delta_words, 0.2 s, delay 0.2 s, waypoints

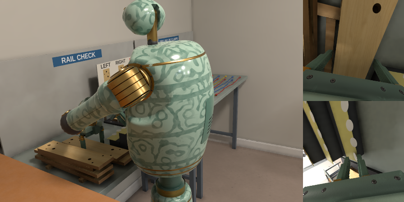R -178 552 1421, 62 68 -40, -57 74 37, 20. L -324 580 1195, 0 100 -1, 55 1 83, 110. Base. Camera 623, -2 29 96, 100 6 0

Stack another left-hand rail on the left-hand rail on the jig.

R right 1 tipaway 0 close 20 L up 1 ccw 1 close 40 B500501500
